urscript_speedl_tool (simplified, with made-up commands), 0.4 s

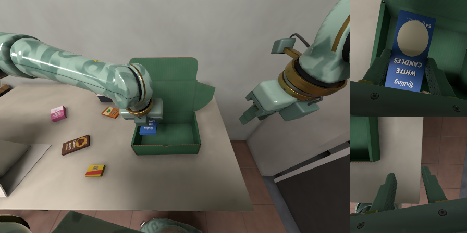R 201 224 199, -1 96 27, 97 -6 23, 40. L -93 322 272, -2 93 37, 100 1 2, 54. Base. Head 12 48. Camera 466, 0 74 67, 100 0 0

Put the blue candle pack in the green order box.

right: speedl(in_tool([0.000, 0.000, 0.000, 0.00, 0.00, 0.00]), a=5)
right: rq_move(163)
left: speedl(in_tool([-0.066, 0.035, 0.201, -0.02, 0.07, -0.01]), a=5)
left: rq_move(140)
set_base([0.000, 0.000, 0.000])
set_head([0.00, 0.00])
